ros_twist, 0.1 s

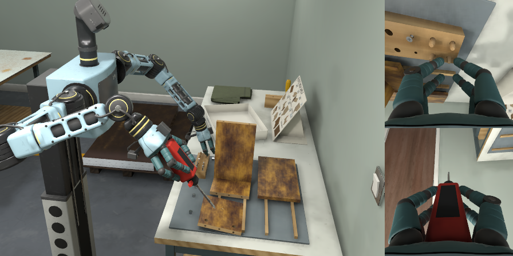R 462 -439 510, 74 -6 -67, 9 100 0, 35, tips 18 -26 129, 19 25 130, -19 25 130, -19 -25 130. L 456 435 67, 34 6 -94, -17 99 0, 16, tips 18 16 131, 19 -16 131, -19 -16 131, -19 16 131. Base. Camera 596 -1281 1044, -12 89 -44, 99 14 1

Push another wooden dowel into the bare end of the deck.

right_twist: {linear: {x: 0.000, y: 0.000, z: 0.000}, angular: {x: 0.00, y: 0.00, z: 0.00}}
right_gripper: {position: 0.020}
right_thumb: {thumb_x: 0.000, thumb_y: 0.000, thumb_z: 0.000}
right_index: {index_x: 0.000, index_y: 0.000, index_z: 0.000}
right_middle: {middle_x: 0.000, middle_y: 0.000, middle_z: 0.000}
right_ring: {ring_x: 0.000, ring_y: 0.000, ring_z: 0.000}
left_twist: {linear: {x: 0.000, y: 0.000, z: 0.000}, angular: {x: 0.00, y: 0.00, z: 0.00}}
left_gripper: {position: 0.009}
left_thumb: {thumb_x: 0.000, thumb_y: -0.052, thumb_z: -0.001}
left_index: {index_x: 0.000, index_y: 0.050, index_z: 0.004}
left_middle: {middle_x: 0.000, middle_y: 0.044, middle_z: -0.001}
left_ring: {ring_x: 0.000, ring_y: -0.044, ring_z: -0.001}
cmd_vel: {linear: {x: 0.000, y: 0.000}, angular: {z: 0.00}}
